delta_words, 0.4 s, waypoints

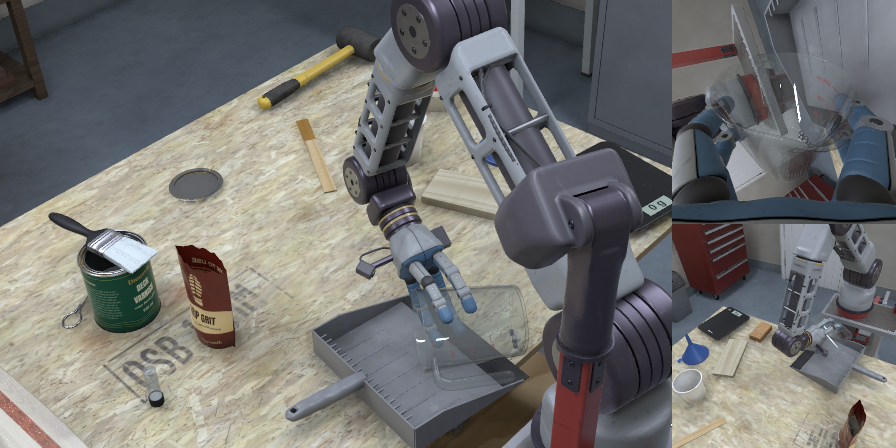R 95 1032 1045, 39 48 -79, -6 87 50, 109, tips 18 -63 148, 18 63 147, -18 59 147, -18 -59 147. Camera 1129, -4 63 78, 100 7 0

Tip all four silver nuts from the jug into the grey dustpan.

R left 8 near 1 tipaway 1 tipright 8 close 15t500517502i500472502m500472501r500529500
